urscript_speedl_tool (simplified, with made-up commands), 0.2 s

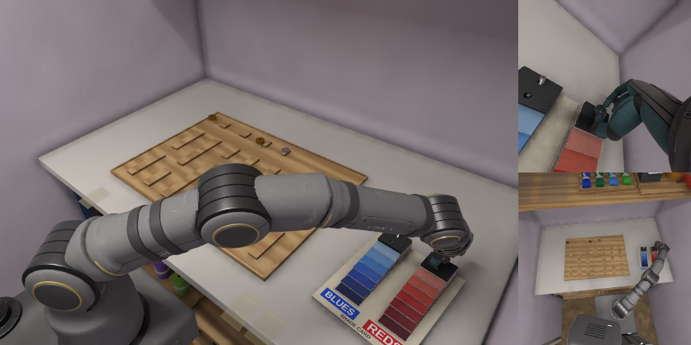R 334 602 476, -1 100 5, 87 -2 50, 9, tips 15 23 91, 15 53 92, 5 37 54. Base. Camera 651, -2 62 79, 100 4 0

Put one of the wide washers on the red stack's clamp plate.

speedl(in_tool([-0.002, -0.001, 0.022, 0.00, 0.00, 0.00]), a=5)
rq_move(255)
set_thumb([0.000, 0.000, 0.000])
set_index([0.000, 0.000, 0.000])
set_middle([0.000, 0.000, 0.000])
set_base([0.000, 0.000, 0.00])
